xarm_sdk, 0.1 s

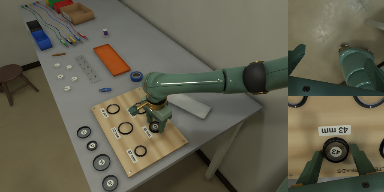R 465 -293 32, 0 -1 -100, 90 -44 0, 54. L 483 376 257, 0 0 -100, 0 -100 0, 110. Camera 319 141 658, 28 -64 -72, -92 -39 -2
right.set_servo_cartesian([465.0, -292.7, 32.2, 179.8, 0.6, 63.6])
right.set_gripper_position(417)
left.set_servo_cartesian([482.7, 376.4, 256.6, -180.0, 0.0, 0.1])
left.set_gripper_position(850)

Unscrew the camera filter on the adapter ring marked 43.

right.set_servo_cartesian([465.0, -292.5, 32.1, 179.8, 0.6, 63.6])
right.set_gripper_position(378)
left.set_servo_cartesian([482.7, 376.5, 256.4, -180.0, 0.0, 0.1])
